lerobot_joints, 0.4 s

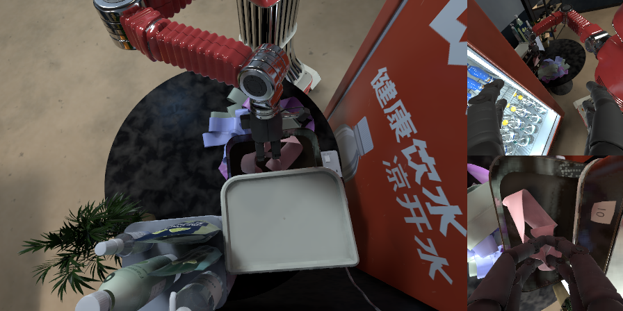R joints 16 104 -3 105 -92 82 -120, 451 -590 972, 23 -23 -94, 67 -67 33, 0, tips 19 -3 146, 18 6 148, -18 7 147, -18 -8 147. L joints 117 37 -47 91 -48 88 -128, 403 66 1338, -4 -82 -57, -89 29 -36, 126, tips 18 74 147, 18 -74 147, -18 -74 147, -18 74 147. Torso joints 328. Camera 548 -728 1557, -26 12 -96, 76 64 -12
{"right_j1.pos": 16.4, "right_j2.pos": 103.5, "right_j3.pos": -3.4, "right_j4.pos": 105.5, "right_j5.pos": -92.3, "right_j6.pos": 82.0, "right_j7.pos": -119.6, "right_grip.pos": 0, "right_thumb_x.pos": 18.7, "right_thumb_y.pos": -3.2, "right_thumb_z.pos": 146.4, "right_index_x.pos": 18.4, "right_index_y.pos": 5.7, "right_index_z.pos": 147.5, "right_middle_x.pos": -18.4, "right_middle_y.pos": 7.0, "right_middle_z.pos": 147.5, "right_ring_x.pos": -18.4, "right_ring_y.pos": -7.8, "right_ring_z.pos": 147.3, "left_j1.pos": 116.8, "left_j2.pos": 37.0, "left_j3.pos": -47.5, "left_j4.pos": 91.0, "left_j5.pos": -47.8, "left_j6.pos": 87.8, "left_j7.pos": -128.3, "left_grip.pos": 100, "left_thumb_x.pos": 18.4, "left_thumb_y.pos": 74.0, "left_thumb_z.pos": 146.6, "left_index_x.pos": 18.4, "left_index_y.pos": -74.1, "left_index_z.pos": 146.5, "left_middle_x.pos": -18.4, "left_middle_y.pos": -74.1, "left_middle_z.pos": 146.5, "left_ring_x.pos": -18.4, "left_ring_y.pos": 74.1, "left_ring_z.pos": 146.5, "t1.pos": 328.0}

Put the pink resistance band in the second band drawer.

{"right_j1.pos": 20.0, "right_j2.pos": 101.8, "right_j3.pos": -10.6, "right_j4.pos": 105.4, "right_j5.pos": -95.0, "right_j6.pos": 79.0, "right_j7.pos": -120.1, "right_grip.pos": 0, "right_thumb_x.pos": 18.5, "right_thumb_y.pos": 23.8, "right_thumb_z.pos": 128.8, "right_index_x.pos": 18.4, "right_index_y.pos": -34.7, "right_index_z.pos": 118.3, "right_middle_x.pos": -18.4, "right_middle_y.pos": -33.6, "right_middle_z.pos": 117.8, "right_ring_x.pos": -18.4, "right_ring_y.pos": 33.0, "right_ring_z.pos": 118.4, "left_j1.pos": 116.8, "left_j2.pos": 37.0, "left_j3.pos": -47.4, "left_j4.pos": 91.0, "left_j5.pos": -47.8, "left_j6.pos": 87.7, "left_j7.pos": -128.3, "left_grip.pos": 100, "left_thumb_x.pos": 18.4, "left_thumb_y.pos": 74.0, "left_thumb_z.pos": 146.6, "left_index_x.pos": 18.4, "left_index_y.pos": -74.1, "left_index_z.pos": 146.5, "left_middle_x.pos": -18.4, "left_middle_y.pos": -74.1, "left_middle_z.pos": 146.5, "left_ring_x.pos": -18.4, "left_ring_y.pos": 74.1, "left_ring_z.pos": 146.5, "t1.pos": 328.0}
